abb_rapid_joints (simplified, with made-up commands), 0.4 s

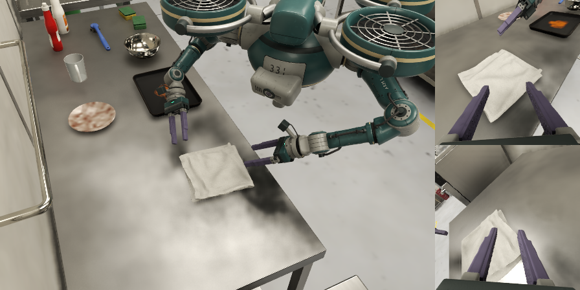R joints -54 34 33 121 101 -37 153, 265 -289 91, 77 42 -49, 9 -82 -57, 37. L joints 76 41 -116 114 110 -10 129, 256 -38 97, -1 -83 -55, -100 1 0, 68. Torso joints 630. Camera 1094 150 977, -67 -24 -70, -35 93 1
T_ROB_R: MoveAbsJ [-53.7,33.9,32.6,120.7,101.4,-37.3,153.3], v10, fine, tool0;
T_ROB_R: g_MoveTo 37.1;
T_ROB_L: MoveAbsJ [76.3,41.3,-116.3,114.2,110.2,-10.4,129.0], v10, fine, tool0;
T_ROB_L: g_MoveTo 67.7;
Set_torso [629.8];

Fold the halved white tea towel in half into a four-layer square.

T_ROB_R: MoveAbsJ [-55.2,31.7,40.3,111.8,115.5,-43.8,159.3], v150, fine, tool0;
T_ROB_R: g_MoveTo 79.6;
T_ROB_L: MoveAbsJ [64.8,51.4,-96.9,108.1,124.3,-25.2,110.7], v200, fine, tool0;
T_ROB_L: g_MoveTo 80.0;
